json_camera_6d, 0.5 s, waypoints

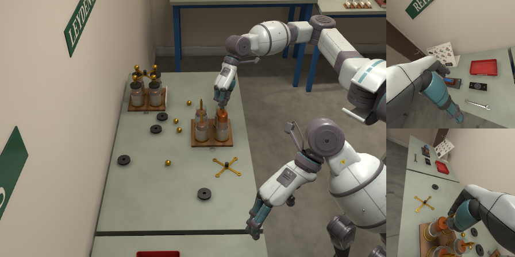R 129 -108 1713, -3 80 60, -59 47 -65, 0, tips 21 45 153, 24 72 154, 9 56 79. L 203 224 1030, 2 76 65, 79 -41 46, 119, tips 22 14 152, 30 -130 154, 6 -130 154. Base. Camera 1243, -1 -76 -65
{"right": {"position": [0.129, -0.108, 1.713], "rotation": [0.807, 0.376, -0.455, -0.589, 0.473, -0.655], "gripper": 0.000, "thumb": [0.021, 0.045, 0.153], "index": [0.024, 0.072, 0.154], "middle": [0.009, 0.056, 0.079]}, "left": {"position": [0.203, 0.224, 1.030], "rotation": [-0.617, -0.506, 0.603, 0.787, -0.411, 0.460], "gripper": 0.119, "thumb": [0.022, 0.014, 0.152], "index": [0.030, -0.130, 0.154], "middle": [0.006, -0.130, 0.154]}, "base": [0.000, 0.000, 0.000]}

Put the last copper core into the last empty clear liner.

{"right": {"position": [0.130, -0.065, 1.750], "rotation": [0.807, 0.376, -0.455, -0.589, 0.473, -0.655], "gripper": 0.000, "thumb": [0.023, 0.052, 0.151], "index": [0.026, 0.065, 0.152], "middle": [0.009, 0.056, 0.079]}, "left": {"position": [0.203, 0.224, 1.030], "rotation": [-0.617, -0.505, 0.603, 0.787, -0.411, 0.460], "gripper": 0.119, "thumb": [0.022, 0.014, 0.152], "index": [0.030, -0.130, 0.154], "middle": [0.006, -0.130, 0.154]}, "base": [0.000, 0.000, 0.000]}
